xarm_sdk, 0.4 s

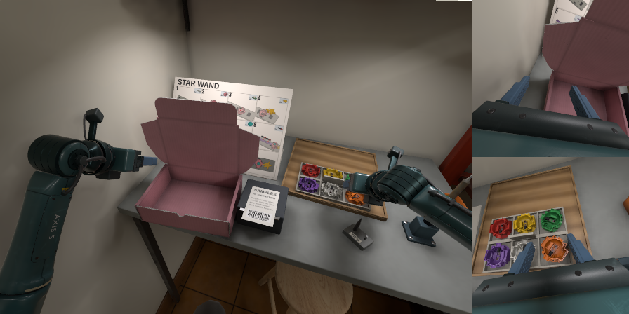R 503 -412 881, 64 -26 -73, -38 -92 -1, 65. L 570 201 984, 74 -21 -64, -28 -96 0, 80. Base. Head -6 38. Camera 115 -9 1328, 78 -8 -62, -11 -99 0
right.set_servo_cartesian([502.8, -412.3, 880.9, -179.6, -43.5, -22.7])
right.set_gripper_position(503)
left.set_servo_cartesian([570.5, 200.8, 983.9, -179.6, -50.2, -16.5])
left.set_gripper_position(616)
base.move(0.0, 0.0, 0.0)
head.move(-6.1, 38.0)

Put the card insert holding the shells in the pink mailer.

right.set_servo_cartesian([552.2, -377.9, 901.4, -179.8, -32.6, -26.1])
right.set_gripper_position(587)
left.set_servo_cartesian([570.9, 200.9, 983.4, -179.6, -50.1, -16.5])
base.move(-0.2, -0.1, 0.0)
